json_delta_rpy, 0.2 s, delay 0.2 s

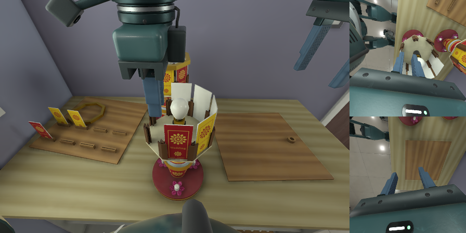R 382 -212 372, 0 1 -100, 93 37 0, 56. L 312 62 332, 0 0 -100, 100 4 0, 21. Base. Head 6 41. Camera 113 9 482, 75 8 -66, 11 -99 0

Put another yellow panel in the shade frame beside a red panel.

{"left": {"position": {"x": 25.3, "y": 47.5, "z": -14.5}, "rotation": {"roll": -0.1, "pitch": 0.0, "yaw": -0.8}, "grip": 0.20}}
